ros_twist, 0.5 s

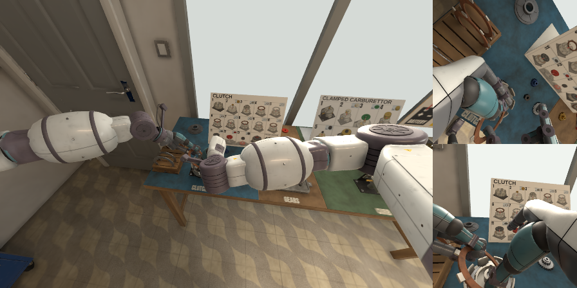R 611 92 152, 43 36 -83, 88 -36 31, 80, tips 26 -12 153, 22 124 155, 9 54 93. L 625 150 150, 0 -91 -41, -43 -37 82, 0, tips 16 -59 150, 29 -62 154, 5 -61 153. Base. Head 6 46. Camera 185 9 646, 69 8 -72, 11 -99 0

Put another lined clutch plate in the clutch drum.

right_twist: {linear: {x: 0.003, y: 0.001, z: 0.052}, angular: {x: 0.00, y: 0.00, z: 0.00}}
right_gripper: {position: 0.091}
right_thumb: {thumb_x: -0.007, thumb_y: 0.002, thumb_z: 0.000}
right_index: {index_x: 0.000, index_y: 0.000, index_z: 0.000}
right_middle: {middle_x: 0.000, middle_y: 0.000, middle_z: 0.000}
left_twist: {linear: {x: 0.000, y: 0.000, z: 0.051}, angular: {x: 0.00, y: 0.00, z: 0.00}}
left_gripper: {position: 0.000}
left_thumb: {thumb_x: 0.000, thumb_y: 0.000, thumb_z: 0.000}
left_index: {index_x: 0.000, index_y: 0.000, index_z: 0.000}
left_middle: {middle_x: 0.000, middle_y: 0.000, middle_z: 0.000}
cmd_vel: {linear: {x: 0.000, y: 0.000}, angular: {z: 0.000}}
head: {pan: 0.00, tilt: 0.00}
